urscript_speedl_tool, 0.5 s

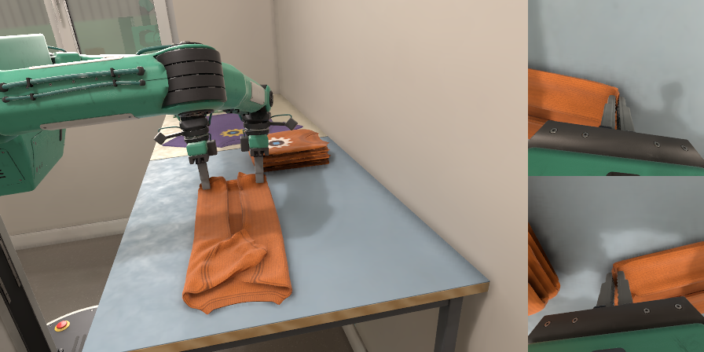R -48 399 911, -5 99 -11, 10 -11 -99, 7. L -191 399 896, 5 99 -11, -10 11 99, 4. Base. Camera 428, -4 40 92, 100 9 0

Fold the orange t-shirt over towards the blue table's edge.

speedl(in_tool([-0.004, 0.036, -0.071, 0.13, -0.01, -0.01]), a=5) # right
rq_move(240) # right
speedl(in_tool([-0.003, -0.037, -0.070, -0.13, -0.01, -0.01]), a=5) # left
rq_move(255) # left
set_base([0.000, 0.000, 0.000])
